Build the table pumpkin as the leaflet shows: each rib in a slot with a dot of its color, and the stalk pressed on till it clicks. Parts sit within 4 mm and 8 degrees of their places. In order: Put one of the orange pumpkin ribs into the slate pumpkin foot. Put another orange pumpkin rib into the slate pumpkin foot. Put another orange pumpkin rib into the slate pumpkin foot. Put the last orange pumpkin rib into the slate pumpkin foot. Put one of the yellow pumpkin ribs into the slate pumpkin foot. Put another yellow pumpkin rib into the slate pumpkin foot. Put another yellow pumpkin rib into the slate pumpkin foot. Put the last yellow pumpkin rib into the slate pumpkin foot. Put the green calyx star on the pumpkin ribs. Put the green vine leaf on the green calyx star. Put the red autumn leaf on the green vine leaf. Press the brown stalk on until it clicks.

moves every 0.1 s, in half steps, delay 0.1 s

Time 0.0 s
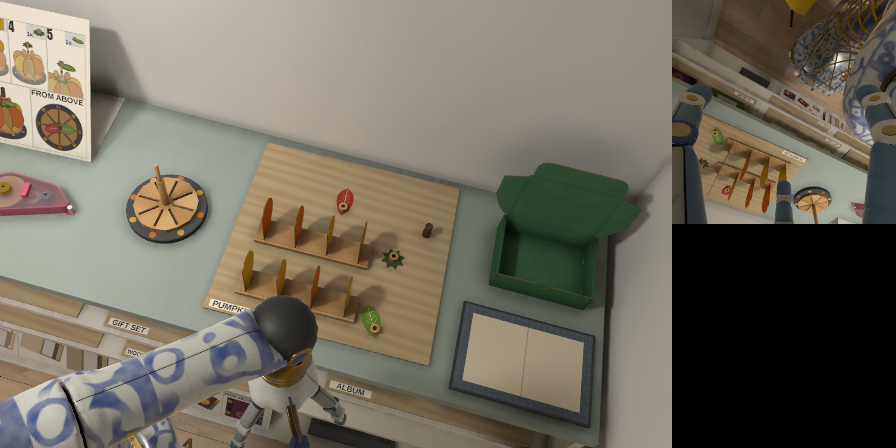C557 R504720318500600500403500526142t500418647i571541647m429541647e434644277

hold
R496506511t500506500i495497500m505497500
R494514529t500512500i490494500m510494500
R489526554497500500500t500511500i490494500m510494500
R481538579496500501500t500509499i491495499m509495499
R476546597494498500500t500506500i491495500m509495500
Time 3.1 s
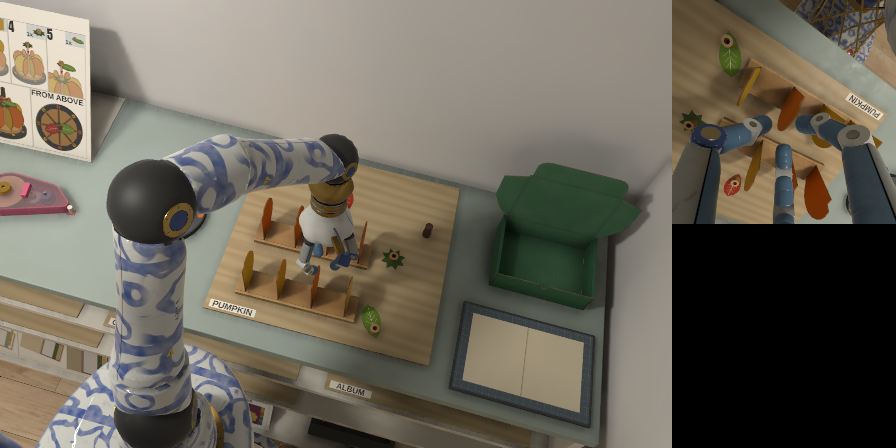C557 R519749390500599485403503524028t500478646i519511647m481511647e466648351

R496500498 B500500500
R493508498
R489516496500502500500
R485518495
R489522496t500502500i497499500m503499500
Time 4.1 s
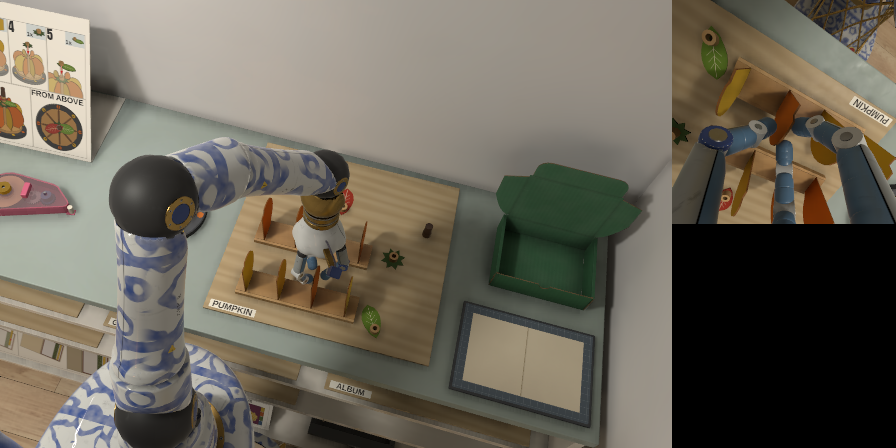C557 R516758389500599485403503525015t500485646i513508647m487508647e466649354

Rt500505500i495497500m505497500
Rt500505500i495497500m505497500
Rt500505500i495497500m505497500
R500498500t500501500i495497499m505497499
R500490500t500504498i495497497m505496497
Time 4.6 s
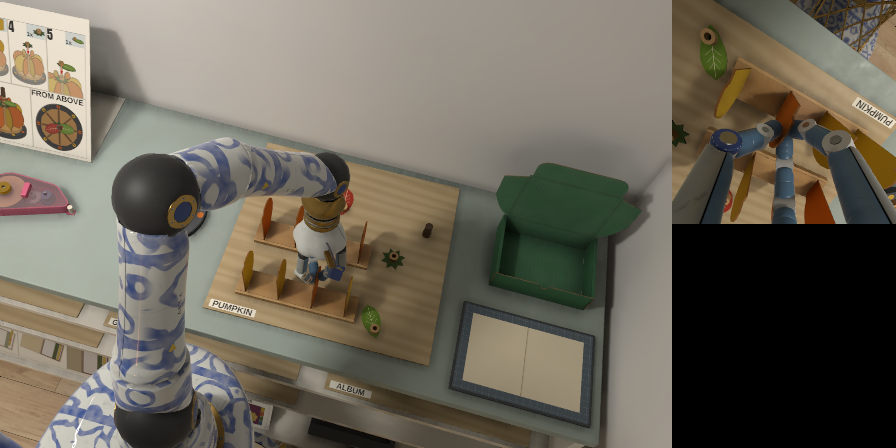C557 R516759389500599486403503525003t500489647i508505648m493505648e466650354

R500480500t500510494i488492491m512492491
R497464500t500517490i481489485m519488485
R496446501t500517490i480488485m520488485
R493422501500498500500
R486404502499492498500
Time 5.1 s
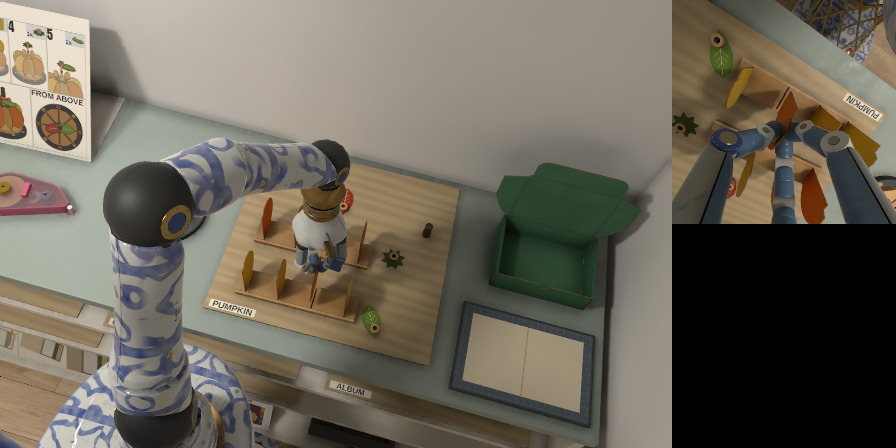C557 R515747389500599486403503524000t500490646i505503645m495503645e465646347

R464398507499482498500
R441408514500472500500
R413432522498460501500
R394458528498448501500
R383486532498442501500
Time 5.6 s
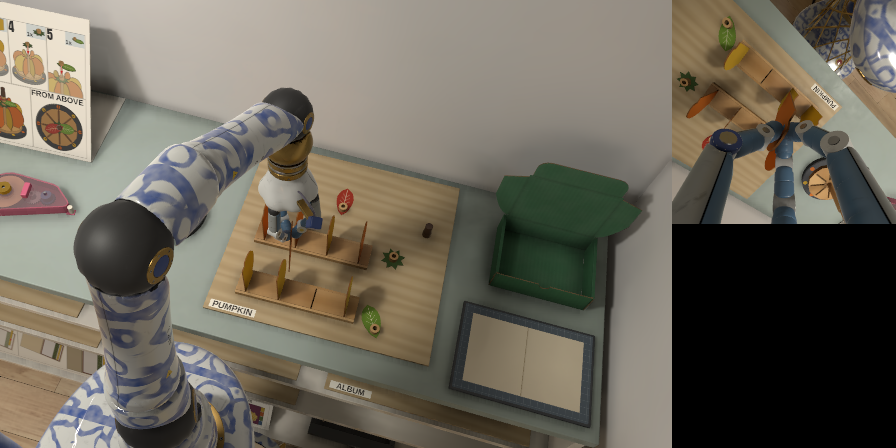C557 R497726394505599487400504494000t500490646i505503645m495503645e462641331

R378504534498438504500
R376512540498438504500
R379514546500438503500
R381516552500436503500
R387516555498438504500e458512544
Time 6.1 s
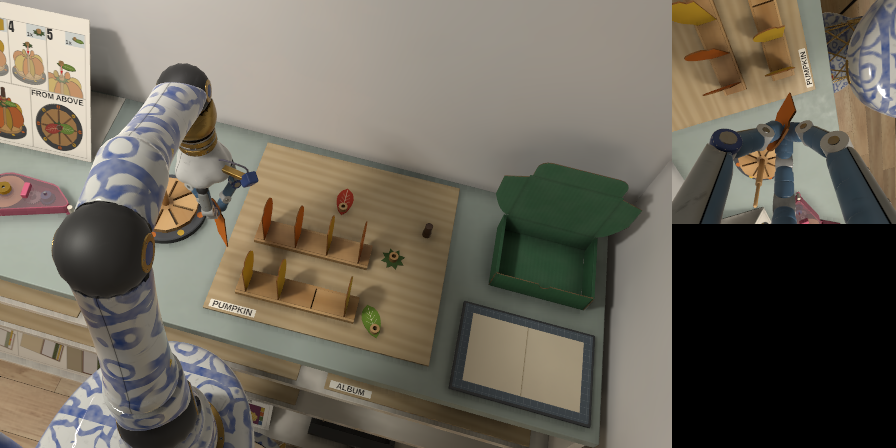C557 R465729406511599489420502440000t500490646i505503645m495503645e456642334

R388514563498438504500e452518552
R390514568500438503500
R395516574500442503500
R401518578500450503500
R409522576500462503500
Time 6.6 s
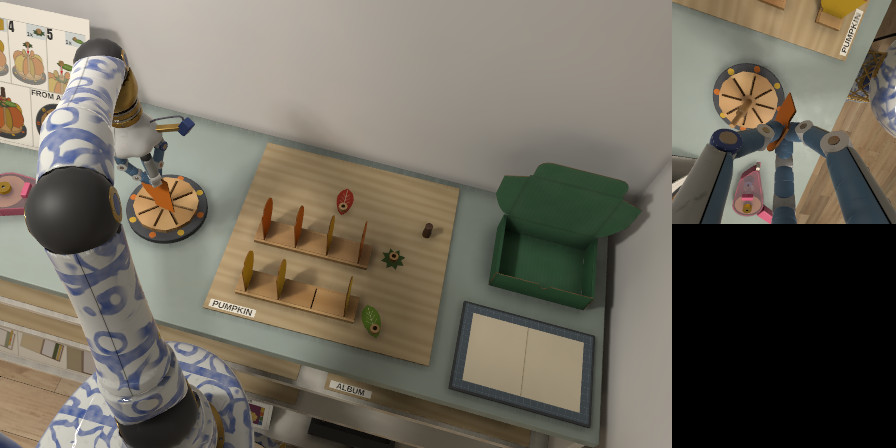C557 R437733424514599494462500408000t500490646i505503645m495503645e443649351

R421526571501474502500
R439534558501486502500
R461540541
R484536522
R497530508
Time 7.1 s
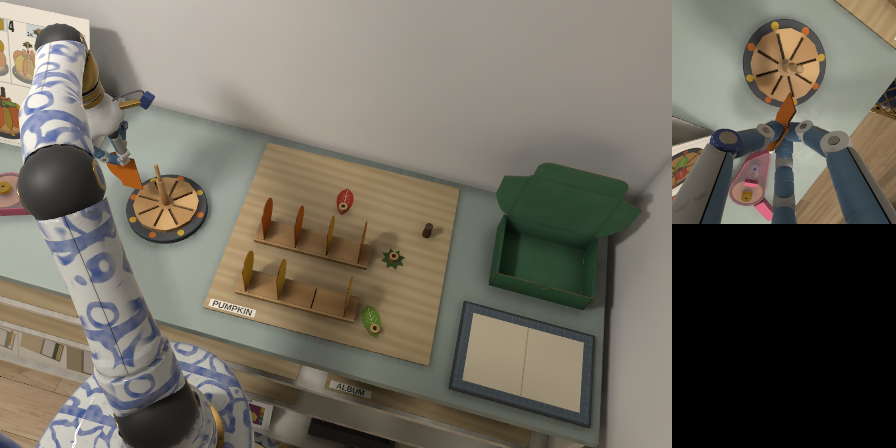C557 R422742437515599495474499403000t500490646i505503645m495503645e435659364

R501518502501500502500
hold
hold
hold
hold
R516510500506500500500e499492490
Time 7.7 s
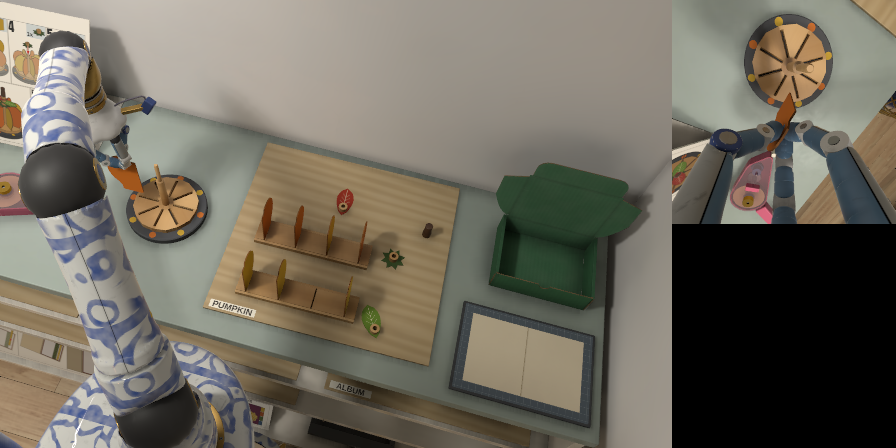C557 R422744437514599496474500403000t500490646i505503645m495503645e435660364

R528522499510500502500
R524528498508500503500
R516528500507500502500
R506516500
hold
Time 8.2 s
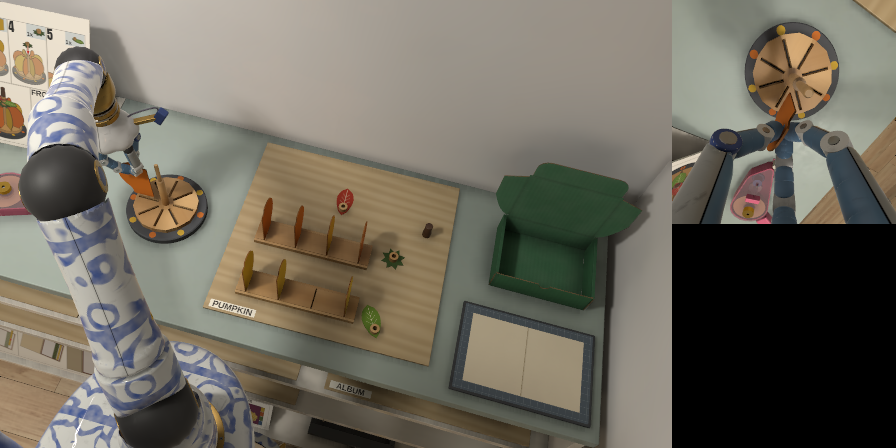C557 R427750437513599502474505404000t500490646i505503645m495503645e437658362

hold
R501502502
R504504502498502501500
R504506502
R503506503
R503508503501500502500
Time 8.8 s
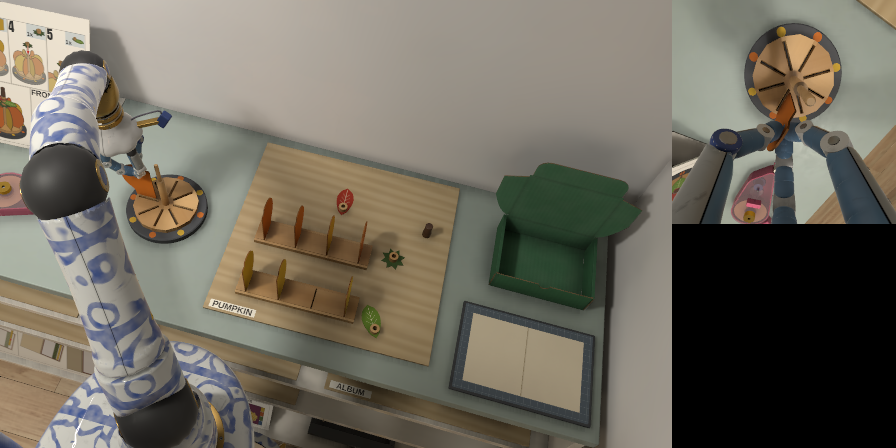C557 R428751438512599501473505404000t500490646i505503645m495503645e437658363

R501508502
R502510499
R500510500
R500510500
R500508500
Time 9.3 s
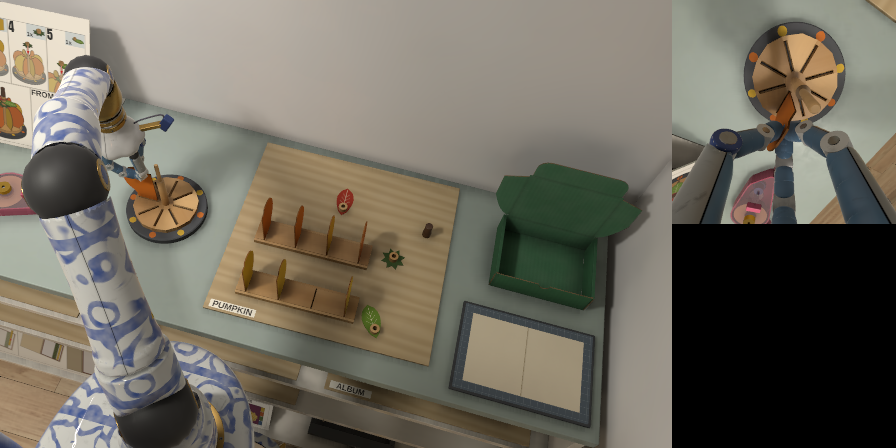C557 R428754438511599502473505404000t500490646i505503645m495503645e437659364

R500510500
R500510500
R500510500
R500508500
R500508500
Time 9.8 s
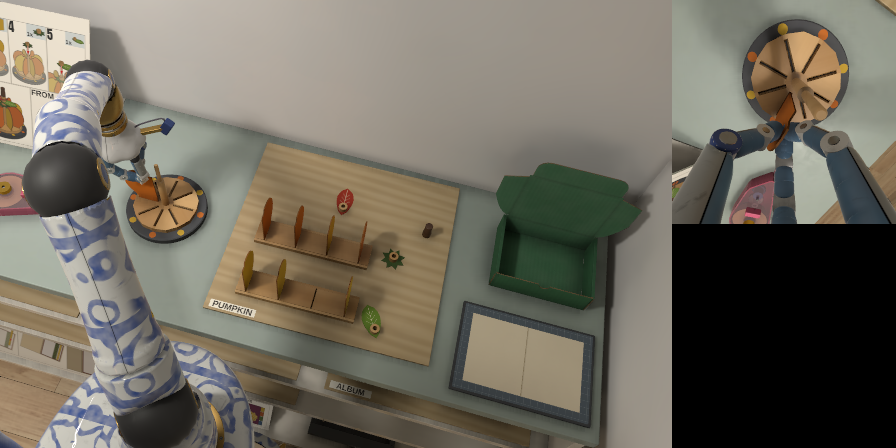C557 R428756438512599502473505404000t500490646i505503645m495503645e436659365

hold
hold
R500500500
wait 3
Rt500514492i483491488m516490488
R500502500t500506497i493496496m507496496
Rt500499500i501500500m499500500
R499504498t500499500i502500500m498501500
Rt500499500i503501500m497501500
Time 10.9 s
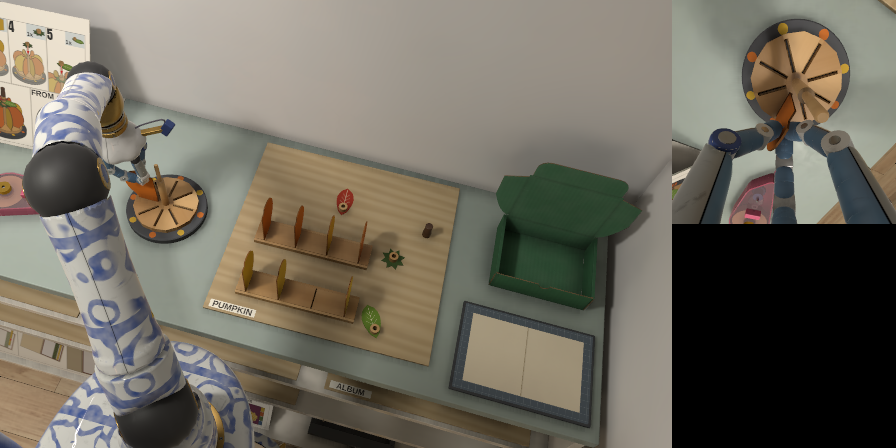C557 R428757438512599502473505404003t500488647i507504646m493504646e436659365

R500502500t500498499
Rt500496500i504502500m495502500
Rt500493499i507504500m493504500
Rt500496501i506503501m494503501
Rt500499500
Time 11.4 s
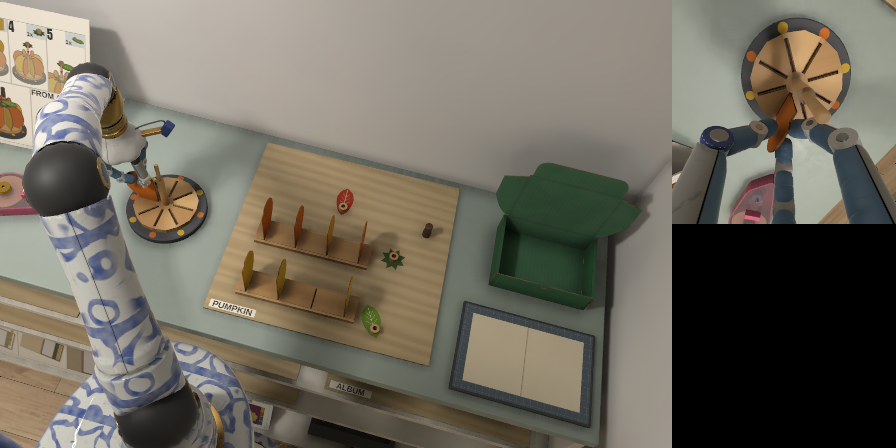C557 R428757438512599502473505404016t500482646i513507646m487507646e436660365

Ri501501501
Rm499501500
hold
hold
R499488498t500497500i503502500m497502500
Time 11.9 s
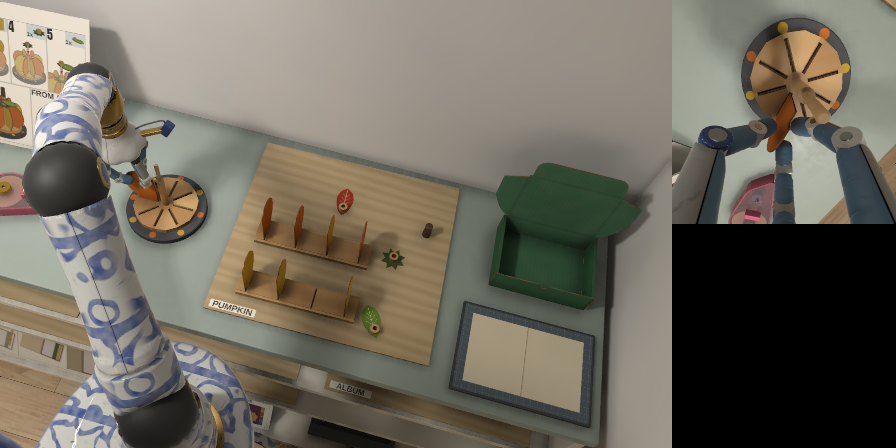C557 R428757438512599502473505404018t500483646i514508647m485508646e436660365

R496474498
R497452500t500495500i504503500m496502500
R498434501500502500500i503502500
R507422499500506500500
R523420496498514501500
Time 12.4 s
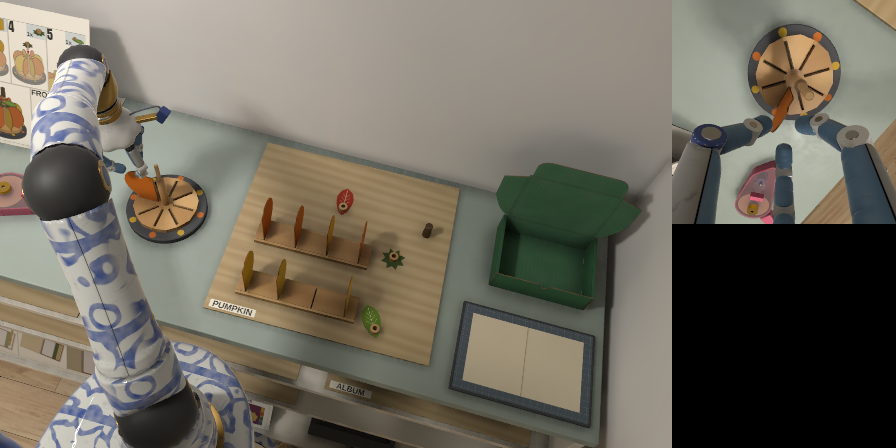C557 R428743438511599502471505404028t500478646i519511647m481511646e439656361

R550434491498532501500
R573458487500550503500
R589482484501566504500
R599502483501578504500e521488487
R603520482503584503500
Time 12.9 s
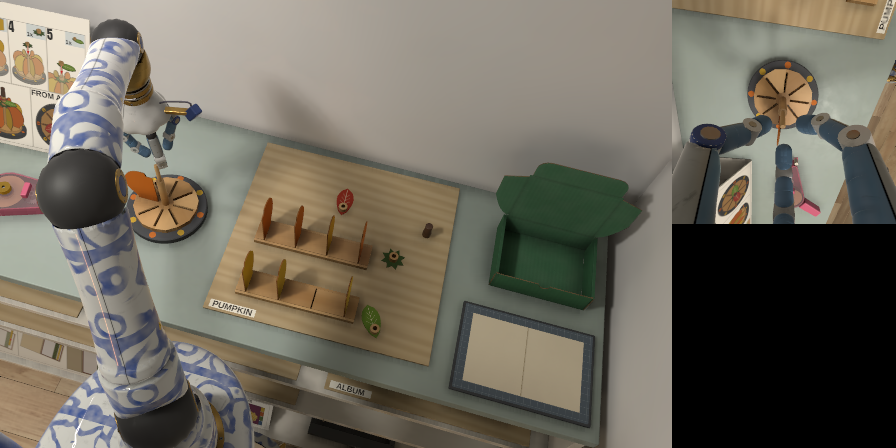C557 R448734434507600498429504430028t500478646i519511647m481511646e445651356

R601528482503586503500
R601532482504584502500
R601534482503584500500
R598534482503578500500
R598534482504568499500e515506514
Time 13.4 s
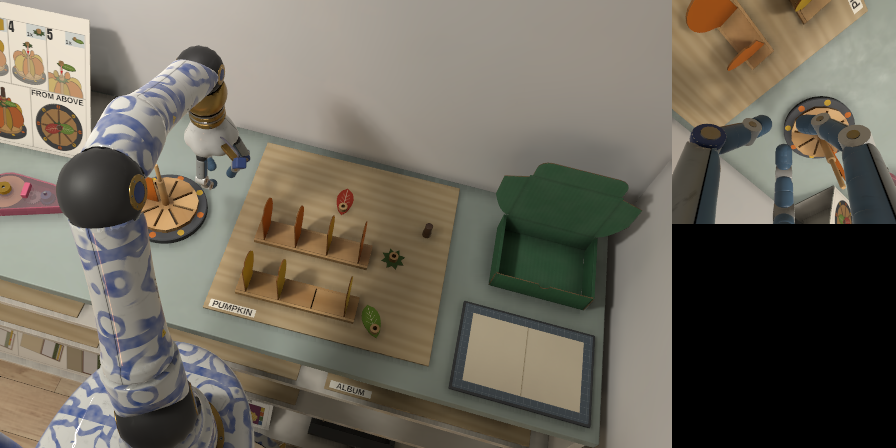C557 R474742429503600498400503501028t500478646i519511647m481511646e452651357

R588530482503546497500e513508515
R570524487502524499500e516508515
R550516491500510500500
R534510494
R514504498
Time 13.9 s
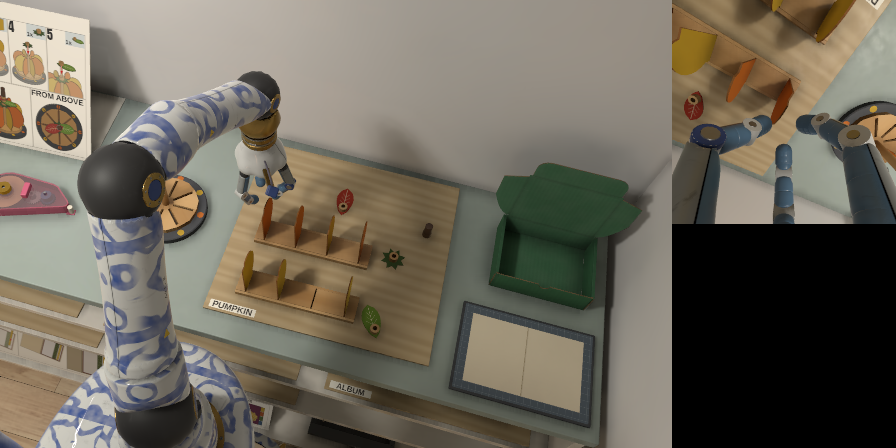C557 R492748426503600498403504524028t500478646i519511647m481511646e455653361

R503502500
hold
hold
R496508501502500499500
R494520502
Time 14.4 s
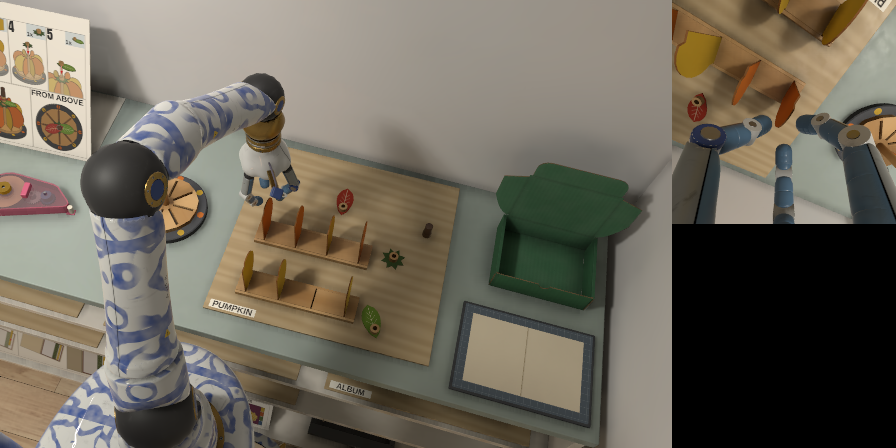C557 R492749426504600499403504524028t500478646i519511647m481511646e455653361

R494526502
R496526501502502499500t500502500i497498500m502499500
R498526501t500504500i496497500m504498500
R500526500i495497500
R503524500t500504500i495497500m504498500
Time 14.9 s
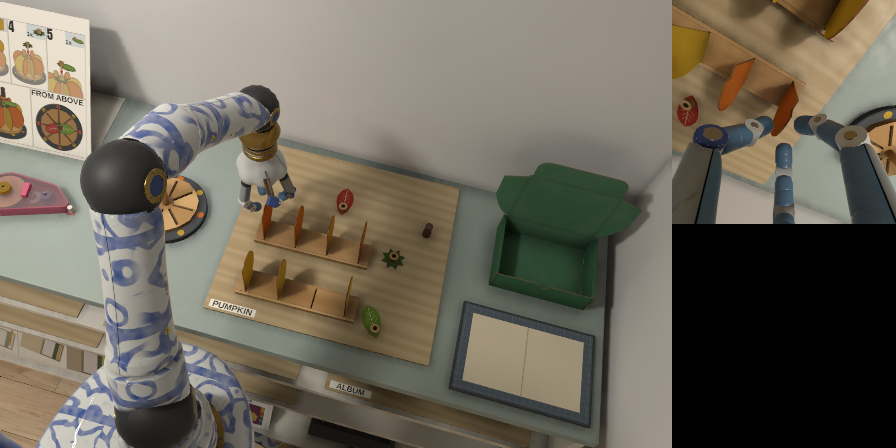C557 R491756427505600500403505525022t500481646i516509647m484509646e455655363

R502520499t500504500i495497500m504498500
R502512499t500504500i495497500m504498500
Rt500504500i495497499m504498500
Rt500504500i495497499m504498500
Rt500504500i495497500m504498500
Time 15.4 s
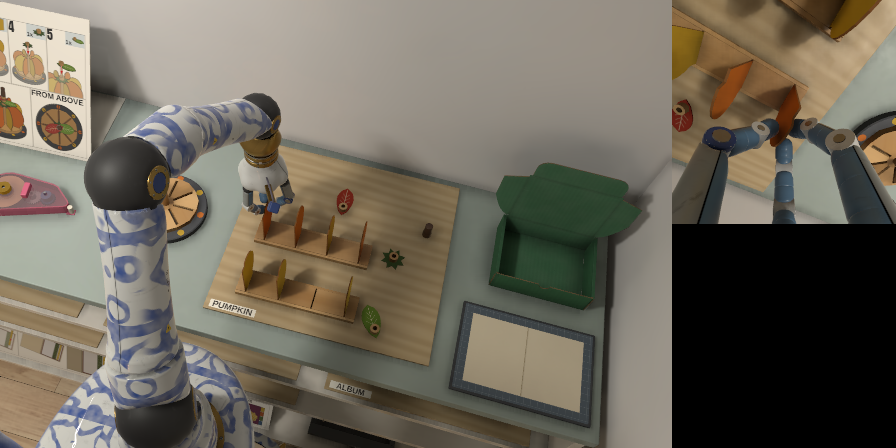C557 R491759426505600500403505525008t500487646i509505646m489507647e455655364

Rt500504500m504497500
R500498500t500501500i500501500m504497500
R500490500t500499500i501500499m504497500
R500480500t500501499i498498499m502499499
R500464500t500508496i489493494m508495494
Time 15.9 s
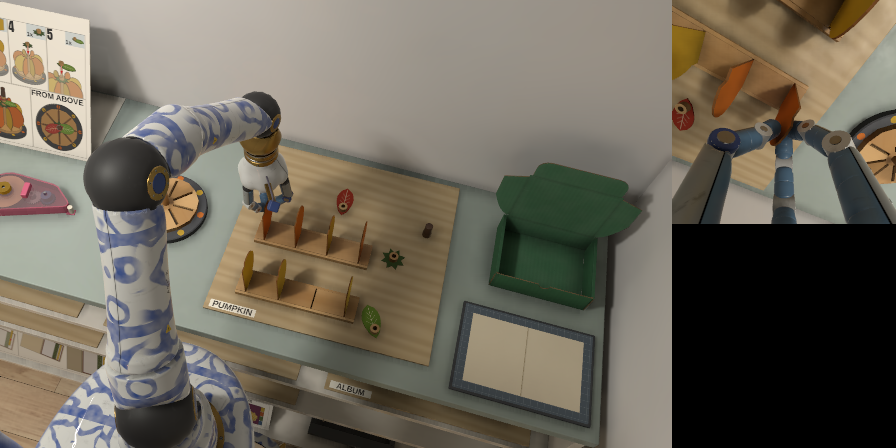C557 R491757426505600500403505525004t500488647i508504647m493504647e455655363

R494450502t500515493i482489489m515491489
R476446512t500518490i478487483m520488484
R453452525i479488484m520489485e481498493
R425464541500500503500t500516491e470506505
R403474552e465516517
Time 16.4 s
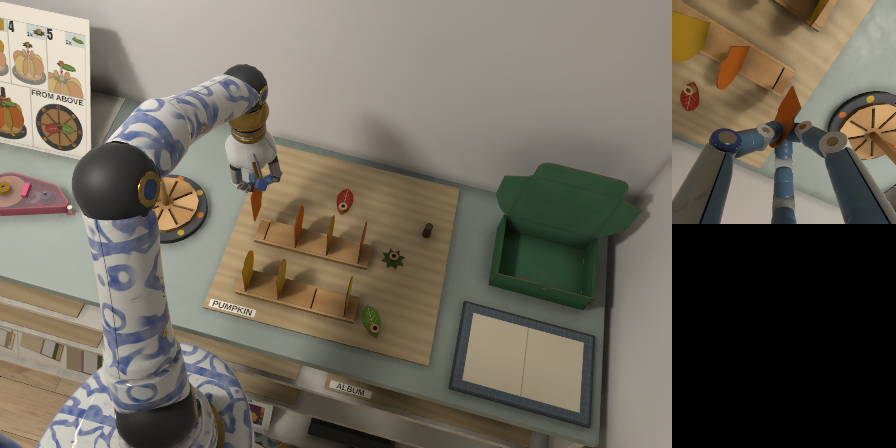C557 R482745432504600500403504525000t500491646i505503646m494503646e451653361

R389484558500502503500e463522524
R385492560500502506500e462528530
R388498557
R396506550501500504500
R415516536
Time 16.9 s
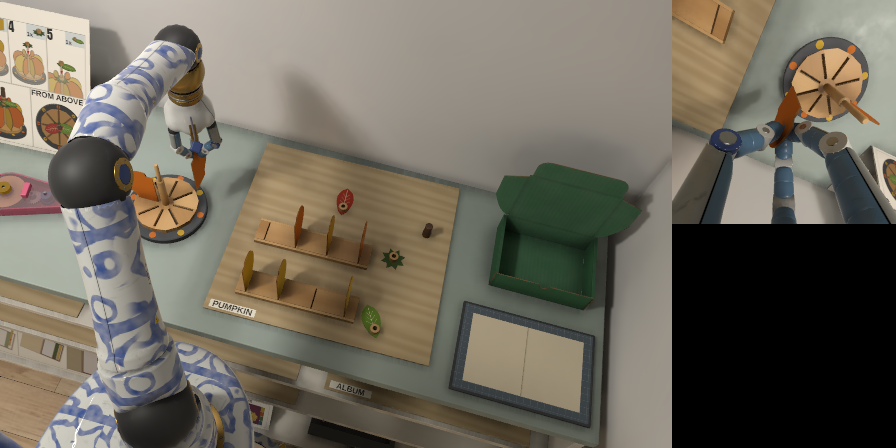C557 R452743447501600500403501526000t500491646i505503646m494503646e441661369

R436526524
R464532510
R486530502
R499516498
R502506499
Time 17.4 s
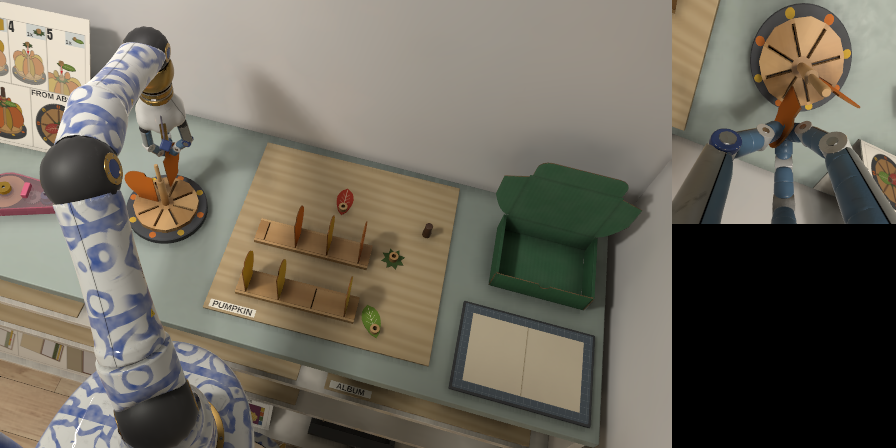C557 R443750450501600500403501526000t500491646i505503646m494503646e438665372

R502500499
hold
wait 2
R494500500496500501500
R490500498491498502500
R493500498493498501500
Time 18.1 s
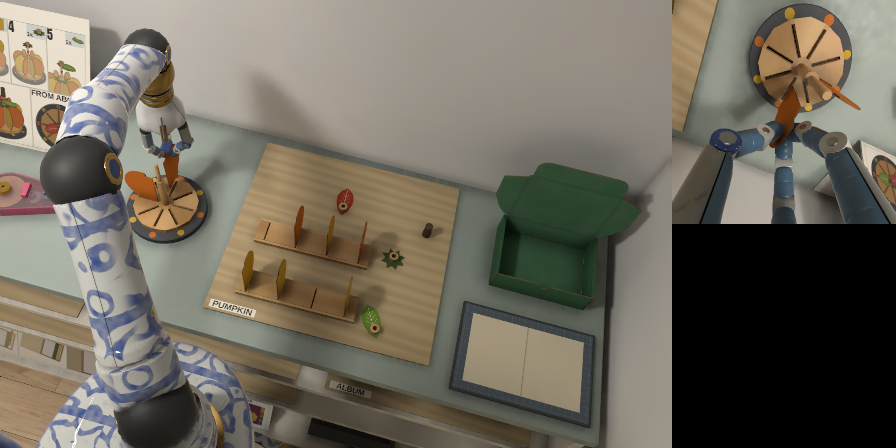C557 R442750450500600498403500526000t500491646i505503646m494503646e438666373

hold
R499500498
hold
hold
R502502499
R503506497498500501500
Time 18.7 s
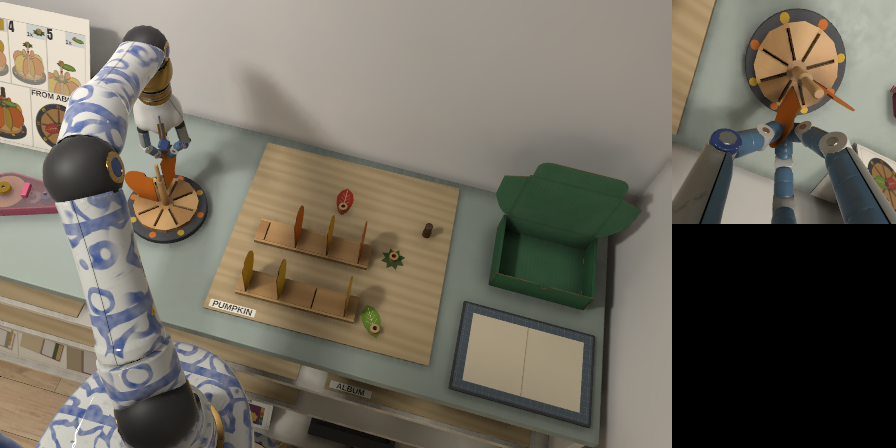C557 R441750450500600496403501525000t500491646i505503646m494503646e438666373

R503508497
R502508496
R500508497
R500508500
R500510500
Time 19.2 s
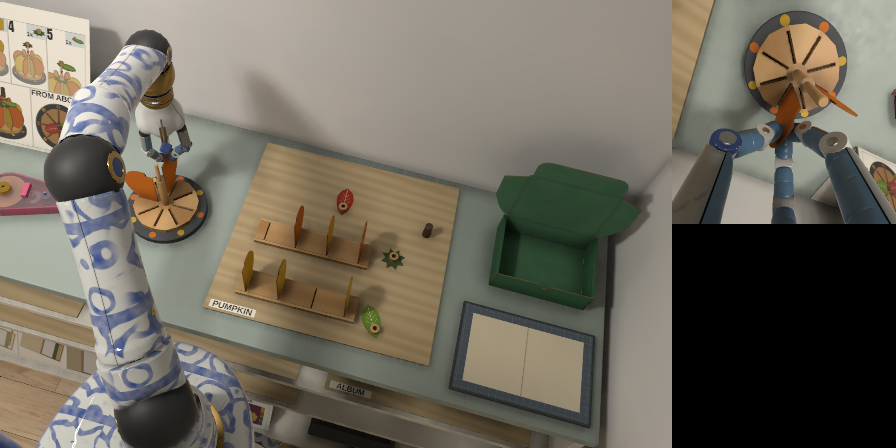C557 R442752449499600495403500525000t500491646i505503646m494503646e438667374

R500512500
R500512500
R502510499
R502512499
R500516500
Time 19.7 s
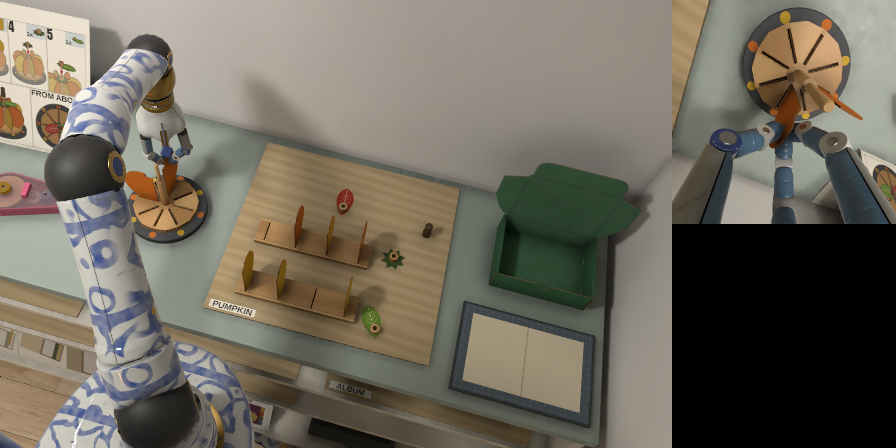C557 R442755449499600496403500525000t500491646i505503646m494503645e438667374

R500500500i480488485
R500498500
hold
hold
hold
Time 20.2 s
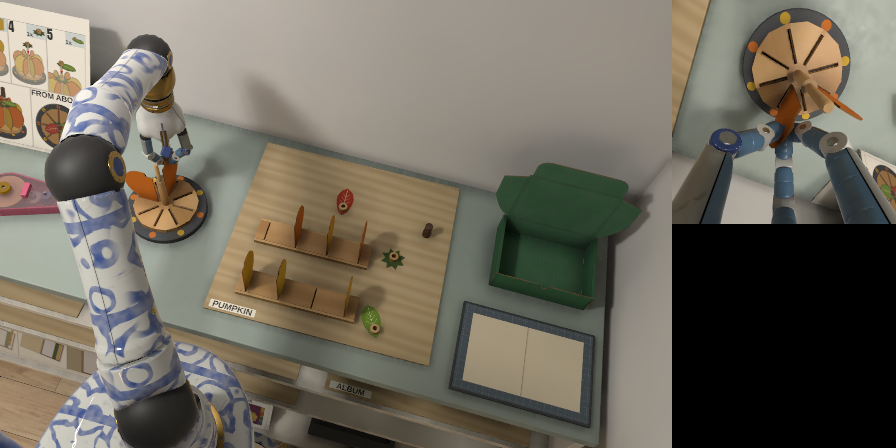C557 R442754449499600495403501525000t500491646i505503646m494503645e438667374

hold
R500490500
R500480500
R500478503500500497500
R498484507
R497492505
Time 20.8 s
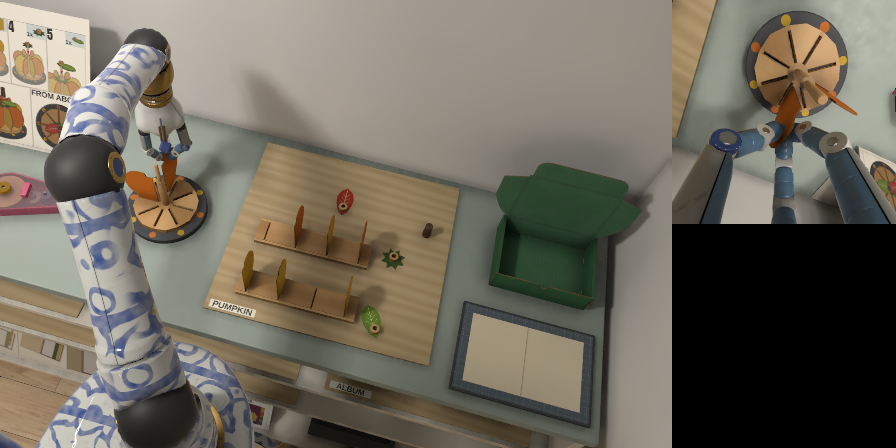C557 R442751449501600496403502525000t500491646i505503646m494503645e438667374

hold
hold
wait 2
R500504497
R502508496
R503508495
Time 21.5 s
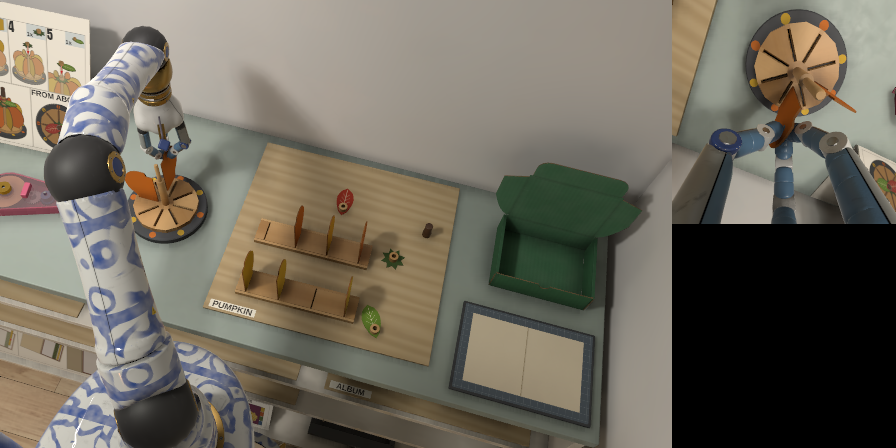C557 R442751449501600496403502525000t500491646i505503646m494503645e438667374

R503506497
R502508499
R500510500
R500510500
R500510500
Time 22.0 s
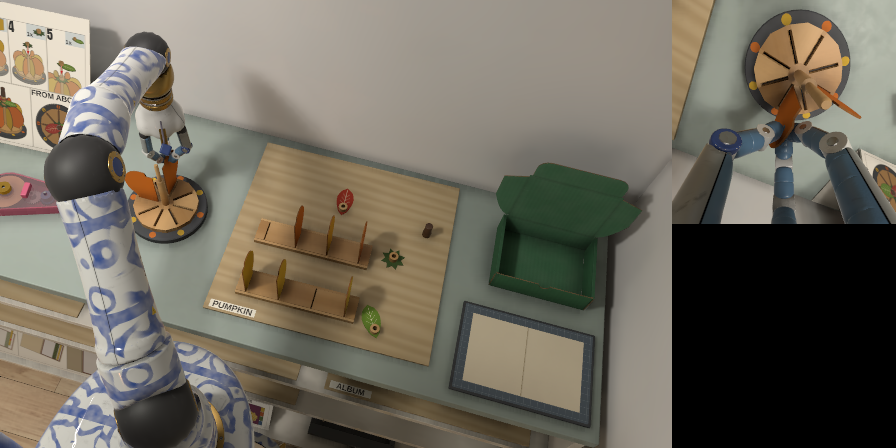C557 R442754449501600496403502525000t500491646i505503646m494503645e438667374

R500510500
R500510500
R502510499
R502510499
R500510500
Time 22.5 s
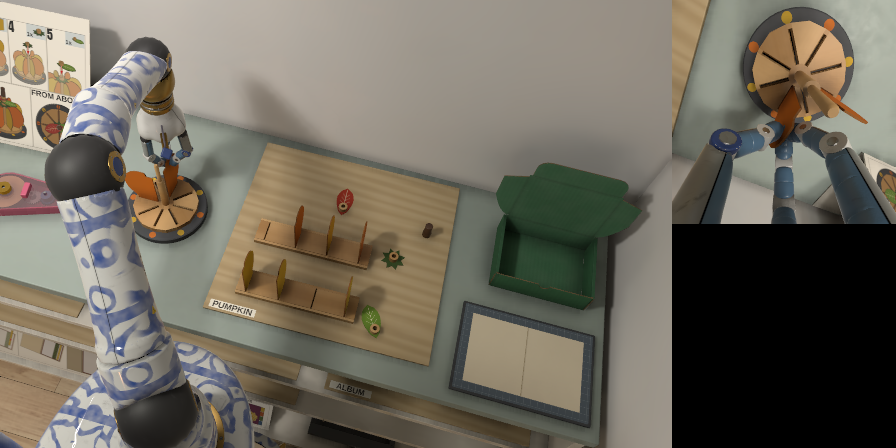C557 R442757449501600495403502525000t500491646i505503646m494503645e438668374

R500508500
hold
hold
hold
R500500500
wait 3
R500500500
hold
Rm519489486
Ri481488485m518489486
Rt500511494i487491490m512492491
R500502500t500503499i498497498m502498498
Rt500499500i503500500m497500500
R500504500t500499500i504500500m496500500
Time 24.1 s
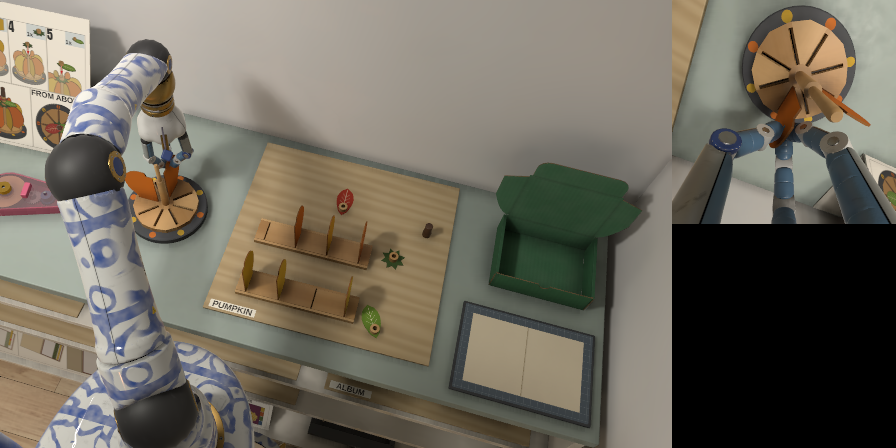C557 R442757449501600496403502525001t500490646i506504646m493504646e438668375

Rt500498500i504501500m496500500
Rt500498499m497501500
Rt500494499i508504500m494504500
Rt500493500m495504501
Rt500496501i506503501
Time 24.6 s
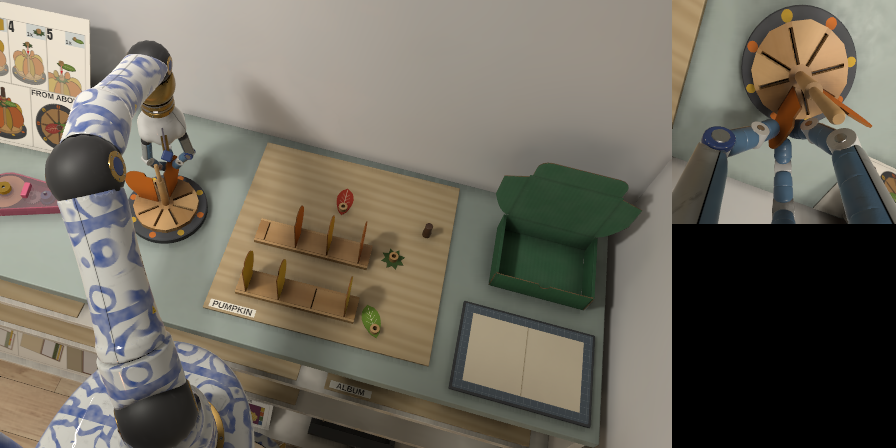C557 R442758449501600495403502525015t500483646i513507646m486507646e438668375

R500498500t500500501
Ri501500501
hold
Ri499500500
hold
hold
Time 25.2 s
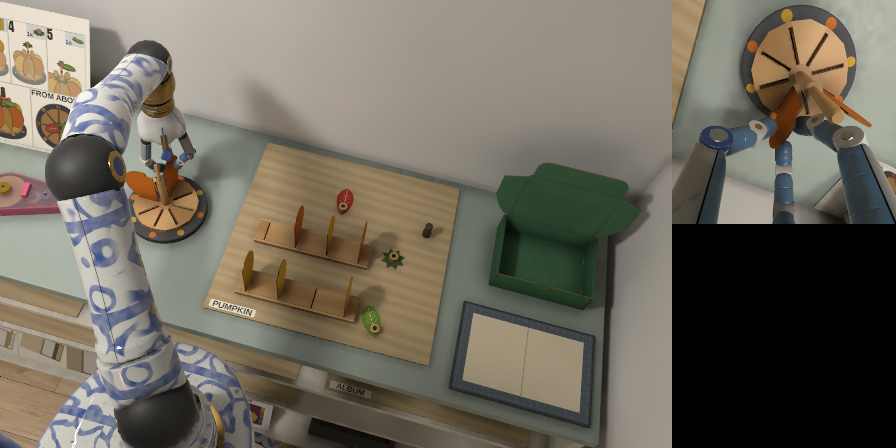C557 R442758449501600496403502525018t500483647i515508647m485508646e438668375

R500490503t500497500i502502500m498502500
R500476503
R501452504t500495500i504502500m496502500
R507436502
R524442495i502501500
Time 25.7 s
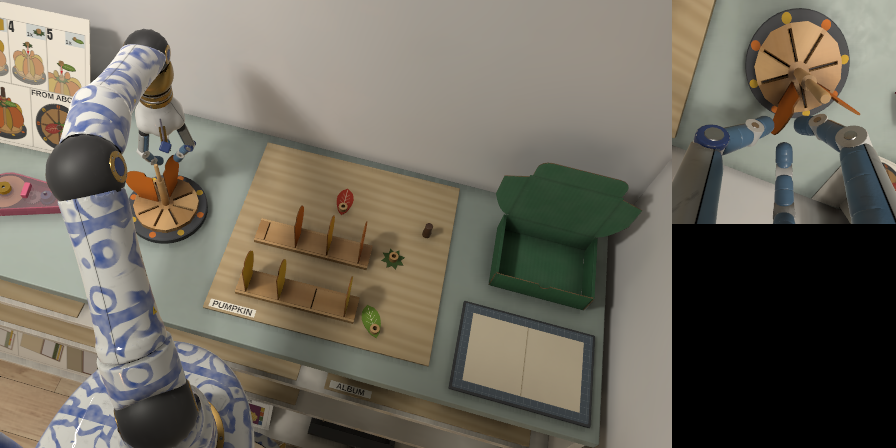C557 R442749450501600496403502525026t500479647i518510647m482510646e439666373

R548460482
R576480469497498500500
R599492459496498501500
R614502455493500501500e536480487
R617510455492500499500e534488494
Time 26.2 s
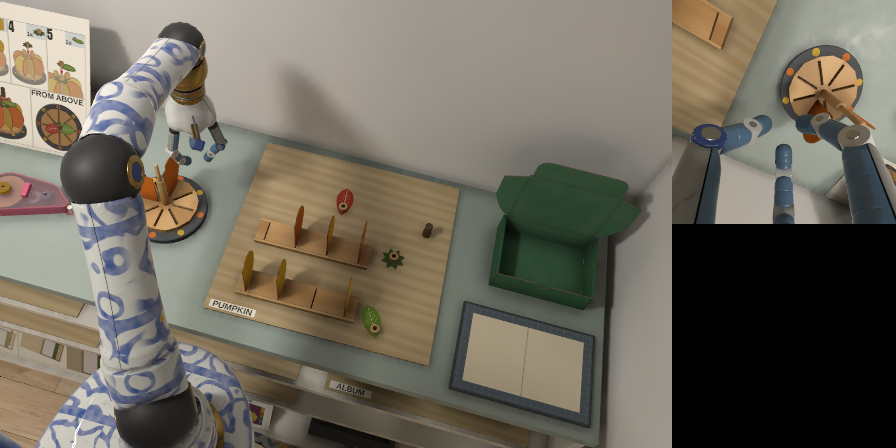C557 R464743441500600493403501525028t500478647i519511647m481511646e448659368

R617514455492498499500e540492497
R618514453493498498500e543496497
R614514455494500500500e541500502
R608512457494500500500
R595512463
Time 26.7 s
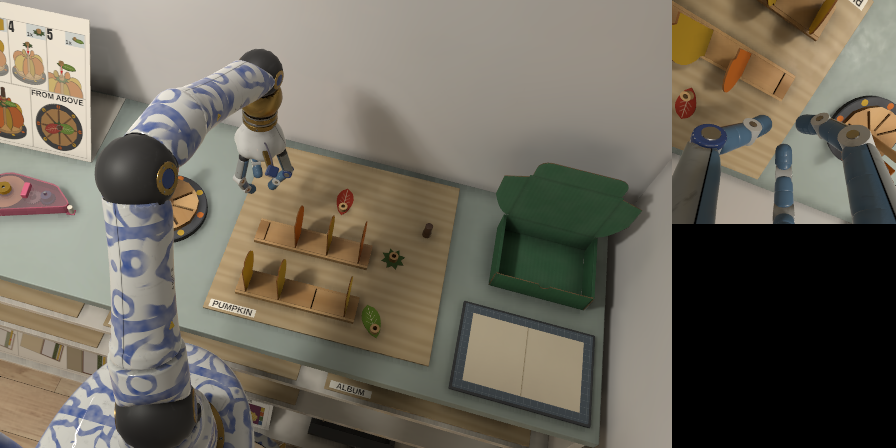C557 R495747429500599487403503524028t500478647i519511647m481511646e459658368

R576510469
R553506478499500498500
R534504487
R516502494
hold
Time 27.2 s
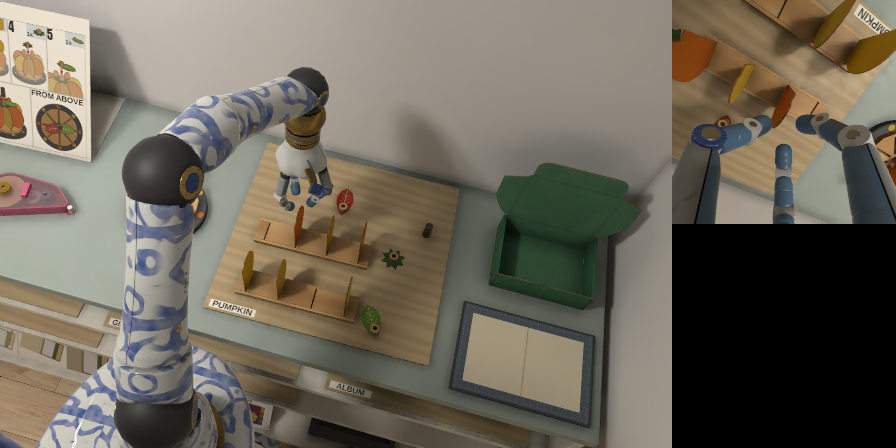C557 R508749423500599486403503524028t500478647i519511647m481511646e465659369

hold
hold
hold
R498510501
R495520504
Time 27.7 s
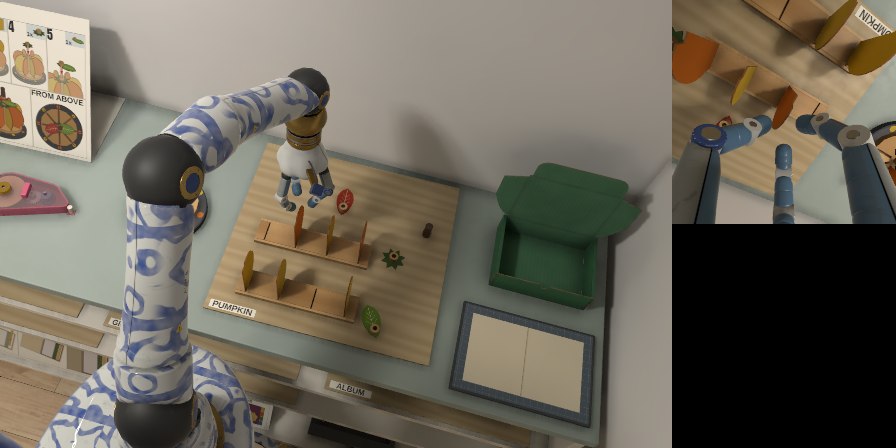C557 R508750423500599486403504523028t500478647i519511647m481511646e465659369

R495524504499502498500
R497526503t500503500i497499500m502499500
R500526500t500505500i495497500m504498500
R503526500t500505500m504498500
R503522500t500505500i495497500m504498500
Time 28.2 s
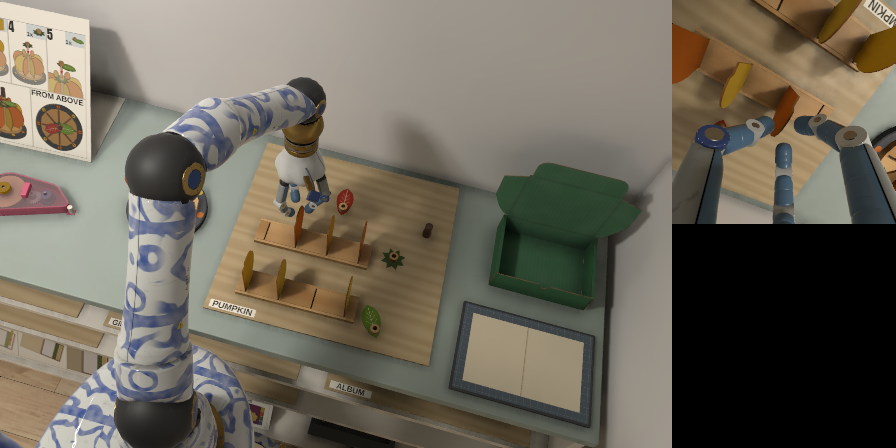C557 R507756424501599485403504524021t500482647i515509647m484509647e465661372

R503520500t500505500i495497500m504498500
R502512499t500505500i495497500m504498500
Rt500505500i495497500m504498500
Rt500505500i495497500m504498500
Rt500505500i495497500m504498500
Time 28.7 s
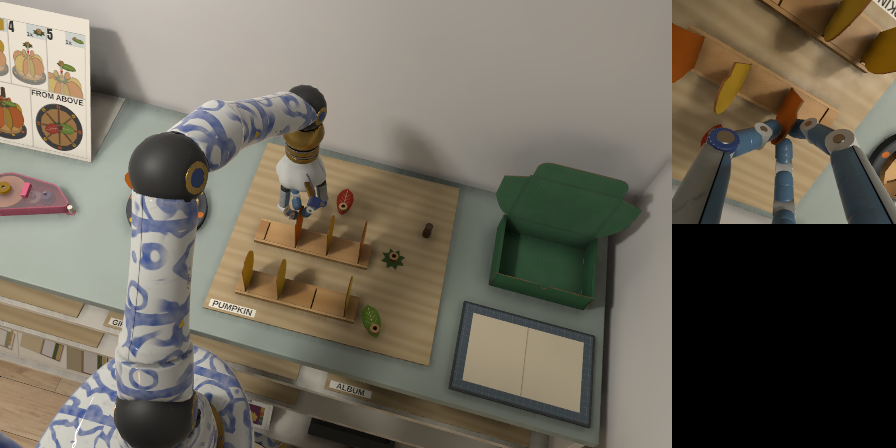C557 R508759424501599485403504524007t500489647i509505647m489506647e465662372

R500498500t500500499i499499499m504497500
R500490500t500499500m505497500
R500480500m505497500
R497464500t500504499i496497498m503498498e491490489
R493448501500502500500t500511495i487493493m510494493e490486485
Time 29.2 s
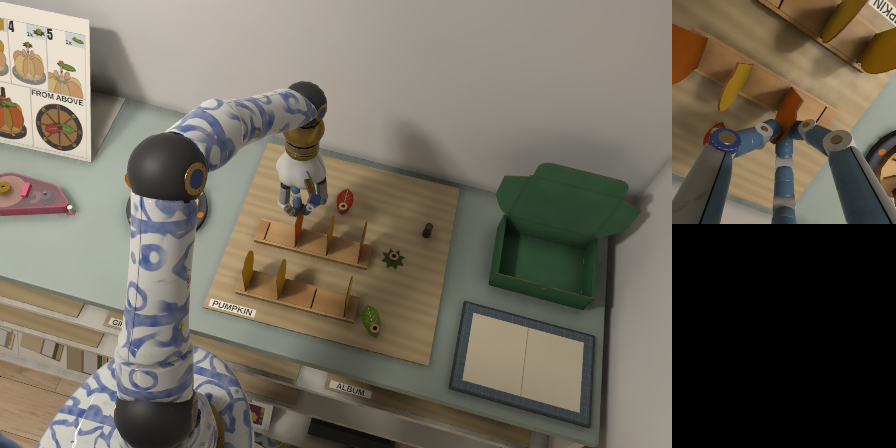C557 R507755424501599485403504524003t500488647i508505647m493504647e464661371

R474438504500512500500t500517490i480488486m517490486e485482479
R451438505500528500500t500518489i479487484m519488484e478482477
R430448508500554503500t500517490m520488485e470484481
R418462510500578503500i480488485
R415474512500592503500
